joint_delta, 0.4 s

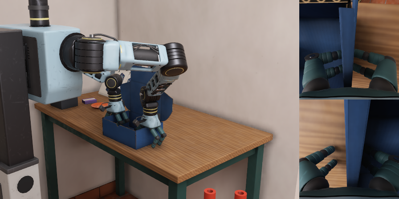R joints 86 27 -124 90 -94 54 159, 454 -125 6, 0 1 -100, 6 100 1, 59, tips 19 -38 120, 19 37 120, -19 38 120, -19 -37 120. L joints 75 28 -107 85 80 -62 -33, 469 93 15, 0 -8 -100, 7 99 -8, 4, tips 19 13 107, 19 -8 106, -19 -8 106, -19 12 107. Torso joints 752. Base. Camera -605 -1077 611, 71 64 -28, 67 -74 0

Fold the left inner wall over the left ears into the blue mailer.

R496492498491500504501505t500500500i500506502m500498500r500500500 L499471485475482476517497t500498499i500501500m500502499r500498500 B500500500
